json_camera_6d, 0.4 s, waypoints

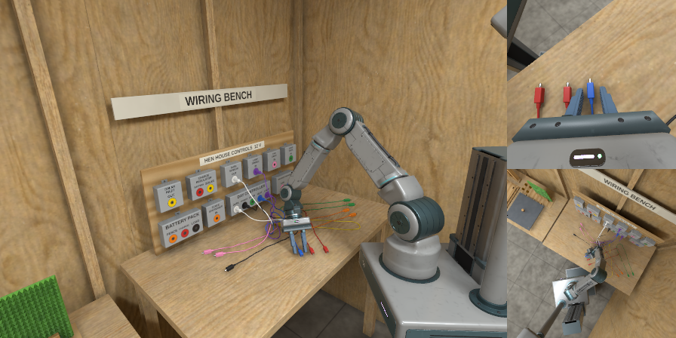R 179 313 1089, 12 95 -28, -99 9 -12, 31. Base. Camera 658, -5 -95 -31
{"arm": {"position": [0.179, 0.313, 1.089], "rotation": [0.091, -0.294, -0.951, -0.988, 0.093, -0.124], "gripper": 0.031}, "base": [0.000, 0.000, 0.000]}

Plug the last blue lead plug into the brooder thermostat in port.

{"arm": {"position": [0.179, 0.313, 1.089], "rotation": [0.092, -0.294, -0.951, -0.988, 0.093, -0.124], "gripper": 0.000}, "base": [0.000, 0.000, 0.000]}
